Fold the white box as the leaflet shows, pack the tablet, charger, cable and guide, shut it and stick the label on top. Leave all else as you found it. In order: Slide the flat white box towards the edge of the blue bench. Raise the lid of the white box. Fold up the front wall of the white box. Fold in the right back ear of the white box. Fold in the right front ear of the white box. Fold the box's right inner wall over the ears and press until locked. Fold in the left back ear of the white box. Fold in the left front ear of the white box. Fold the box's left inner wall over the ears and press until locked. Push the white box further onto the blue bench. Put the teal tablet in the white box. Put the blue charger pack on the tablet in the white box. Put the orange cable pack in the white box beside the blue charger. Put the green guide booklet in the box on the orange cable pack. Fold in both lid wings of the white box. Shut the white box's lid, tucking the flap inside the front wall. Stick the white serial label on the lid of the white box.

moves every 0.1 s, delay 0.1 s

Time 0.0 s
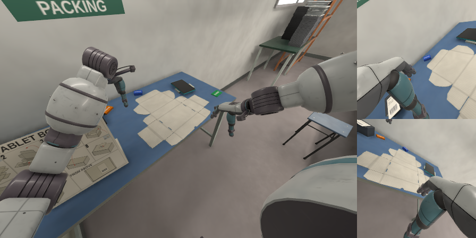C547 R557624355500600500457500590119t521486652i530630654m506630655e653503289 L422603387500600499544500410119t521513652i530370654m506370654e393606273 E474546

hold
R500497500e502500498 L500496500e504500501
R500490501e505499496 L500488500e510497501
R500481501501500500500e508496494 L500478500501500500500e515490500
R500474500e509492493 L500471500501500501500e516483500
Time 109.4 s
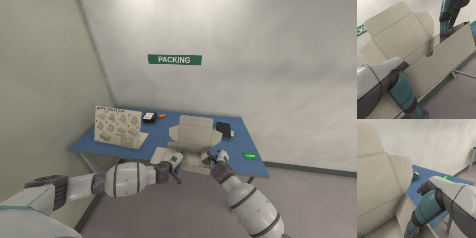C536 R557677379471576558586495550119t522491651i530629653m506631654e603653233 L501695380516592535461538416116t523509651i530375655m506370654e376626302 E517536

Rt502501500
Rt496502500 Lm500504502
Rt498501500 Li500514503
Rt496502500
Rt499501500 Li500513503m500504501
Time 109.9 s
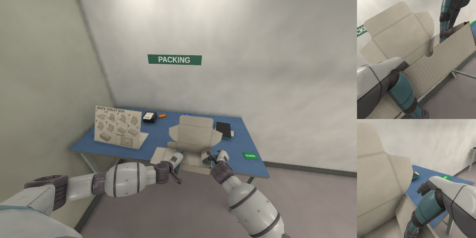C536 R557677379471576558586495550119t522490651i530629653m506631654e603653233 L501695380516592535461539416116t523509651i530375655m506370655e376626302 E517536

Rt497501500
Rt499501500
Rt496502500
Rt497502500
Rt499501500
Rt498501500
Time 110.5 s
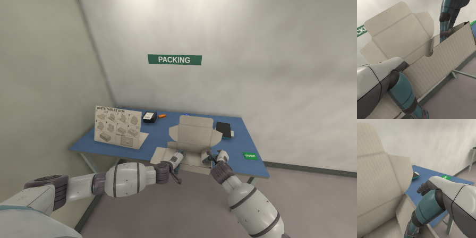C536 R557677379471576558586495550119t522491651i530629653m506631654e603653233 L501695380516592535461539416116t523509651i530375655m506370655e376626302 E517536

Rt499501500 Lm500504500
Rt496502500
Rt497501500
Rt499501501
Rt498501500
Rt499501500
Rt500501500
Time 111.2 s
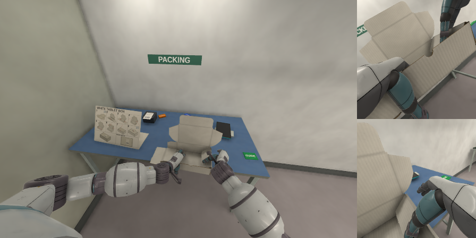C536 R557677379471576558586495550119t522490652i530629653m506631654e603653233 L501695380516592535461538416116t523509651i530375655m506370654e376626302 E517536

Rt497502500
Rt498501500
Rt499501500
Rt502501500 Lt501500500
Rt497502500
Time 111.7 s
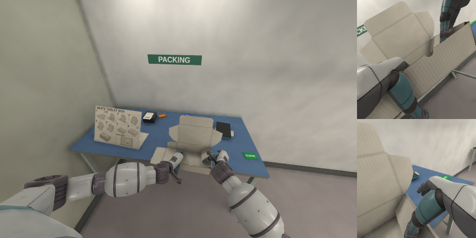C536 R557677379471576558586495550119t522490651i530629653m506631654e603653233 L501695380516592535461538416116t523509651i530375655m506370654e376626302 E517536

Rt498501500
hold
Rt497502500
Lm500504501
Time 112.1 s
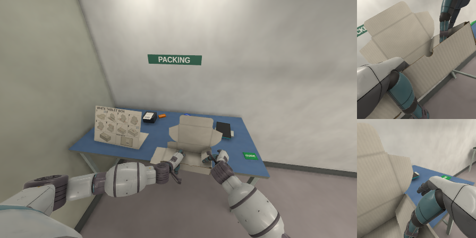C536 R557677379471576558586495550119t523490651i530629653m506631654e603653233 L501695380516592535461538416116t523509651i530375655m506370654e376626302 E517536

Rt501501501 Lt499500500
Rt496502500
Rt497501500
Rt498502500 Li499513502
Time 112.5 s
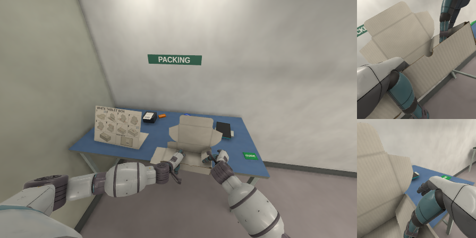C536 R557677379471576558586495550119t523490652i530629653m506631654e603653233 L501695380516592535461538416116t523509651i530375655m506370654e376626302 E517536

Rt496502500
Rt497501500
Rt499501500 Li499513503
Rt498501500
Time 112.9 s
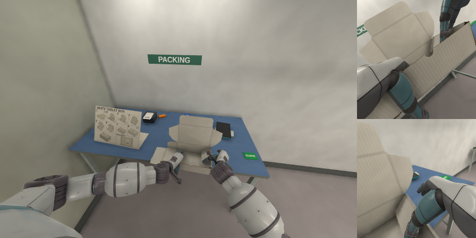C536 R557677379471576558586495550119t521491651i530629653m506631654e603653233 L501695380516592535461539416116t523509651i530375654m506370654e376626302 E517536

Rt499501500
Rt496502500 Li499514503
Rt497502500 Lm500504501
Rt499501500
Rt498501500 Li500513503
Rt499501500
Rt496502500
Rt497501500
Rt499501501
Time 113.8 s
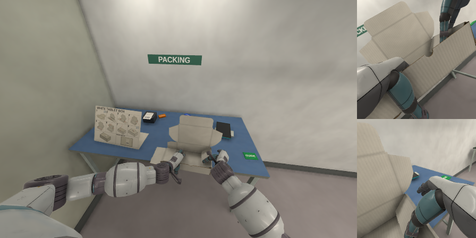C536 R557677379471576558586495550119t522491651i530629653m506631654e603653233 L501695380516592535461538416116t523509651i530374655m506370654e376626302 E517536

Rt498501500
Rt502501500
Rt496502500
Rt497502500
Rt501501500
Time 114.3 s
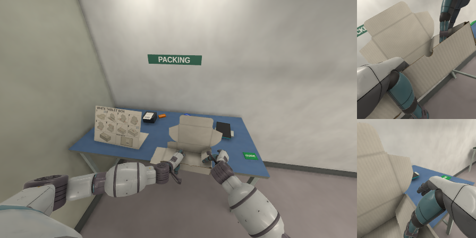C536 R557677379471576558586495550119t523490651i530629653m506631654e603653233 L501695380516592535461538416116t523509651i530374655m506369654e376626302 E517536

Rt497501500
hold
Rt498502501 Lm500504502
Rt497502500
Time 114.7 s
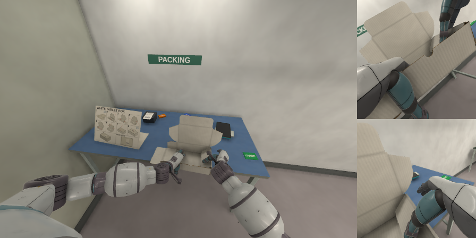C536 R557677379471576558586495550119t522490651i530629653m506631654e603653233 L501695380516592535461538416116t523509651i530374655m506369654e376626302 E517536

Rt499501500
hold
Rt497501500 Lm500504501
Rt498501500
Rt496502500 Lm500504500
Rt497502500
Rt496502500
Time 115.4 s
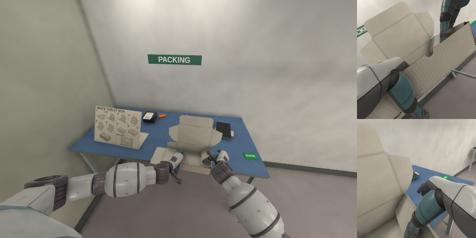C536 R557677379471576558586495550119t522490651i530629653m506631654e603653233 L501695380516592535461539416116t523509651i530375655m506370655e376626302 E517536

Rt497501500
Rt499501500
Rt500501500 Lm499504501
Rt497501500
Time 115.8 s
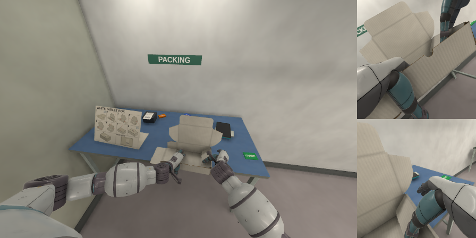C536 R557677379471576558586495550119t521491651i530629653m506631654e603653233 L501695380516592535461539416116t523509651i530375655m506370654e376626302 E517536

Rt499501500
Rt502501500
Rt497502500
Rt496502500
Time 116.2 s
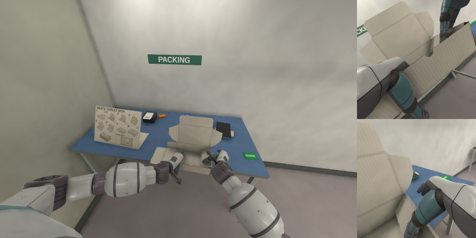C536 R557677379471576558586495550119t523490651i530629653m506631654e603653233 L501695380516592535461539416116t523509651i530375655m506370655e376626302 E517536

Rt498502501
Rt497501500
Rt502501500
Rt496502500 Lm500504500
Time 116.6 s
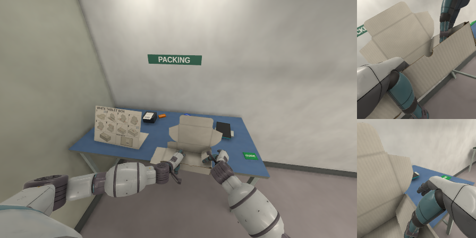C536 R557677379471576558586495550119t522490652i530629653m506631654e603653233 L501695380516592535461539416116t523509651i530375655m506370655e376626302 E517536

Rt498501500
Rt496502500
Lm500504501
Rt498501500
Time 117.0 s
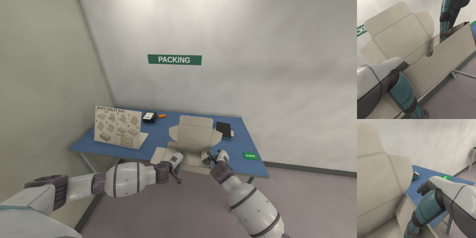C536 R557677379471576558586495550119t522490651i530629653m506631654e603653233 L501695380516592535461538416116t523509651i530375655m506370654e376626302 E517536

Rt500501500
Rt502501500 Lt501500500
Rt497502500
Rt498501500
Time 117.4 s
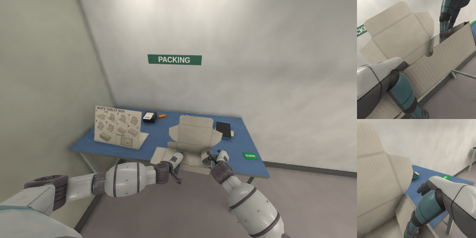C536 R557677379471576558586495550119t523490651i530629653m506631654e603653233 L501695380516592535461539416116t523509651i530375655m506370654e376626302 E517536

hold
hold
hold
Lt499500500
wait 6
Lm500504502
hold
hold
hold
hold
Lm500504501
hold
Lm500503500
hold
hold
hold
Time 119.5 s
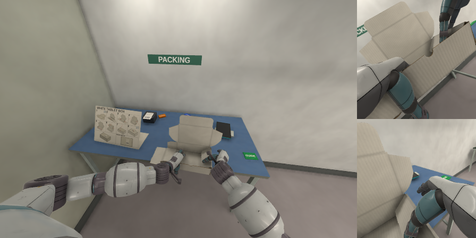C536 R557677379471576558586495550119t523490651i530629653m506631654e603653233 L501695380516592535461539416116t523509651i530375655m506370654e376626302 E517536

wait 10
R500501501499500497500t497501501i500495501m500498500
R499501501498501494500t498501502i500492501m500495500
R497501501497502489500t498504502i500490501m500492500 L498512499
R496502500496503485500t499508501i500490500m500490500 L498513499
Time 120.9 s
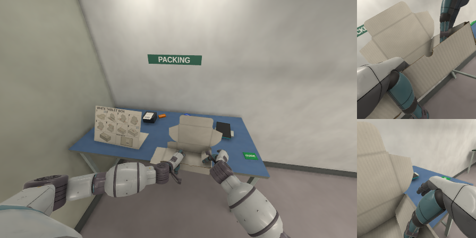C536 R557676379474578557586492550116t522490652i530624655m506628654e603653235 L501695380516592535461539416116t523509651i530375655m506370654e376626302 E517536

R495502500496504483500t499509500i500490500m500489500e488501518
R495502501495504482500t499511500i500496500m500489500e488500520
R496502503494503481500t499512500i500496500m500495500e487498522
R496503505493502481500t499508501i500497500m500495500e487497523 Lm500504501
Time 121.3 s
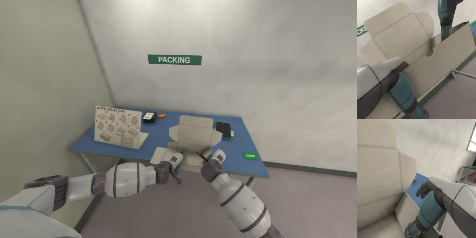C536 R556676378496585552585476547096t522497653i529612655m506615654e598654241 L501695380516592535461539416117t523509651i530374655m506369654e376626302 E517536

R496504507492502482500t499508501m500496500e487496525
R497507508491502483500t499511501i500496500e486496527
R499509510489503484500t499522500i500490500m500494499
R502511511488503486500t500533498i500483499m500491499
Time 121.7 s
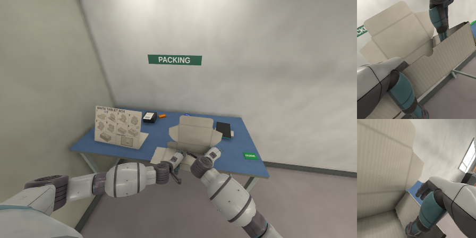C536 R555677380519589542578461548087t523501653i529609655m506609654e593652252 L501695380516592535461539416117t523509651i530374655m506369654e376626303 E517536

R506509509490503489500t499529499 L499512500
R511506506493502491500t496499500i500510500m500505501 Lm500505501
R513504503496501494500t493496500
R514505501498501496500t490497499
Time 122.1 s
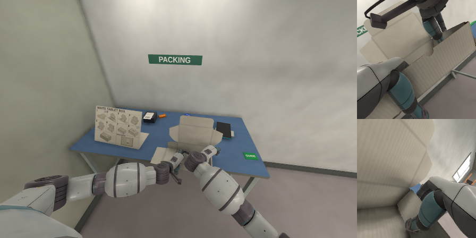C536 R555679381532591527575458551070t528509654i529597654m506603654e588651260 L501695380516592535461539417117t523509651i530374655m506369654e377626302 E517536

R512506499t487502499
R512505498t485504500
R511504498t483506500 Lm499505502
R511504499t482508500 L499512500m499506502
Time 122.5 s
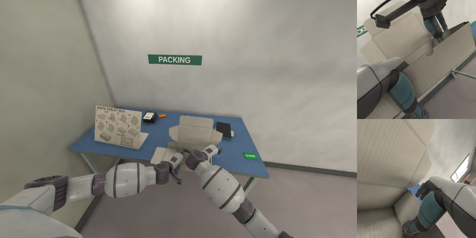C536 R558678381534591525575458551088t533500653i529609655m506609655e588650260 L501695380517592535461539417117t523509651i530374655m506369654e377626302 E517536

R510505499t480510500 Li499514503
Rt479512500
Rt477514500 Lm499506501
Rt476516499
Rt474517499
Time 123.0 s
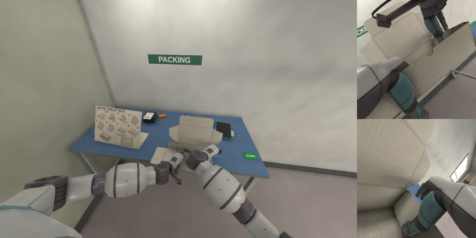C536 R558678381534591526576458550089t532499653i529609655m506609655e588650260 L501695380517592536461539417117t523509651i530374655m506369655e377626302 E517536

Rt473518498
Rt471520498 Lt501500500
Rt470521497
R511505498t470522497
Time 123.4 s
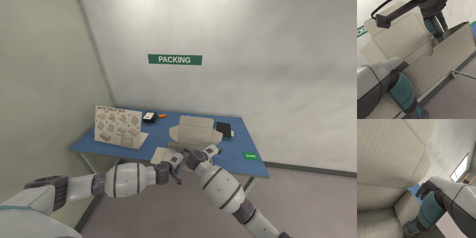C536 R558678381534591526576458549088t530501653i529609655m506609655e588650260 L501695379517592536461539417116t523509651i530374655m506370655e377626302 E517536

R511506498t471523497 Li499513503
R511508498
R512510498t471524496
Lt499500500
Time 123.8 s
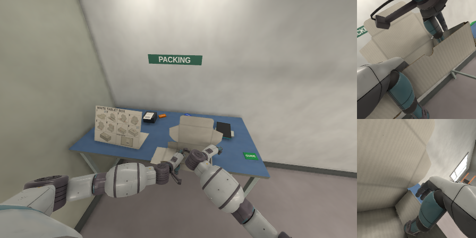C536 R558678381533591526576458549086t528503653i529609655m506609655e588651260 L502695380517592536461539417116t523509651i530374655m506370655e377626302 E517536

R514507498t471523496
R515505498t471523495e515495497 Lm499506501
R516504498t471524495
R516505498 Li498513502
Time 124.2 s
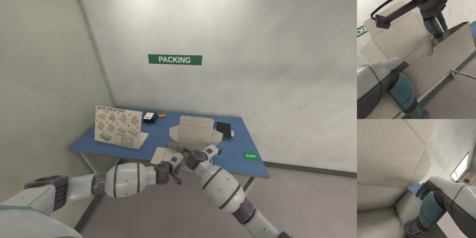C536 R558679381533591526577459549085t527504653i529609655m506609655e588650260 L502695379517592536461539417117t523509651i530374655m506369654e377626302 E517536

R514508497 Lm499506501
R513511498t472526496 Li498512502
R514514498 Li498515503
R514515498t473525496 Li498516504
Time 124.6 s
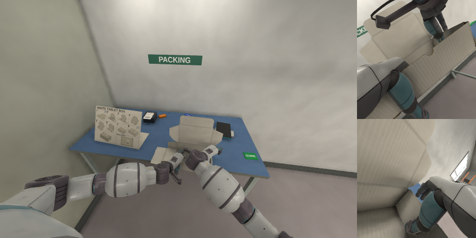C536 R558679381532591526577459549083t526505653i529609655m506609655e588650261 L502696380517592536461539417117t523509651i530374654m506369654e377626302 E517536

R515515498
Rt473523495 Li498514503
Rt473521495 Lm499507501
Li499513502
hold
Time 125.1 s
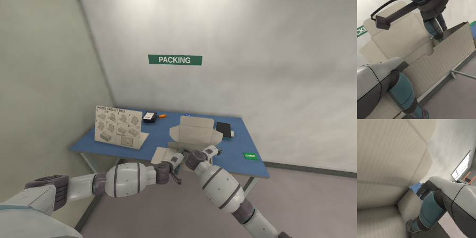C536 R557680381531592525577460550079t525509653i529609655m506609655e588651261 L502696380517592535460539417117t523509651i530374655m506369654e377626303 E517536

Rt473518496
Li498516504m499508502
Rt473517496 Li498517504
Rt474517496 Li498515503
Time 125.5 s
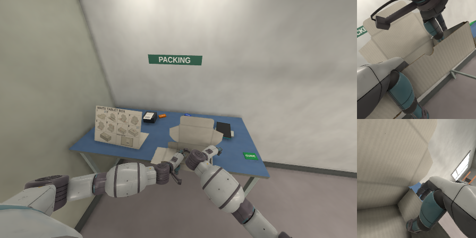C536 R557680381531592525577460550079t524509653i529609655m506609655e588651261 L502696380517592535460539417117t523509651i530374655m506369654e377626303 E517536

Rt474516496 Li498514502
hold
Rt474515496 Li498515503
Li498514503m498508501
Rt474514496
hold
Rt474513496 Li498514503
hold
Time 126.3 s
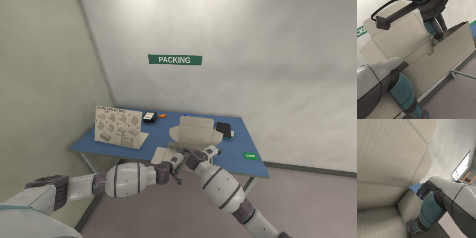C536 R558680381531592525577460549081t524508653i529609655m506609655e588651261 L502696380517592535460539417117t523509651i530374654m506369654e377626302 E517536

Rt474513497
Rt474513497 Li498515503
Lm498508502
Rt474512497
hold
hold
Rt475512497
Rt475511497
hold
hold
hold
Rt475510496
hold
hold
Rt476510497
hold
hold
hold
hold
hold
hold
Rt476510498 Lm499508501
hold
hold
hold
hold
hold
hold
hold
Rt476509497
Lm498508502
hold
hold
hold
Rt476509498
hold
Li499514503
hold
hold
hold
hold
Rt476509497
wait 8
Lm498508501
hold
Rt477509497
hold
hold
Li498514503
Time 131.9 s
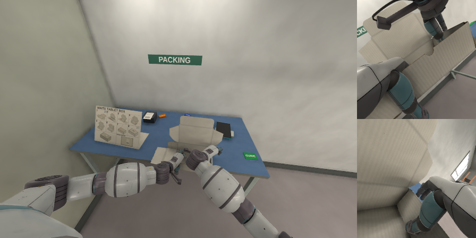C536 R558680381532591525577460549083t525506653i529609655m506609655e588650261 L502695380517592535460539417116t523509651i530374655m506370654e377626302 E517536

Rt476510498
Li498513503
Lm499507501
hold
hold
Lt499500500
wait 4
Li499513502
hold
hold
Rt476510497 Li498513503
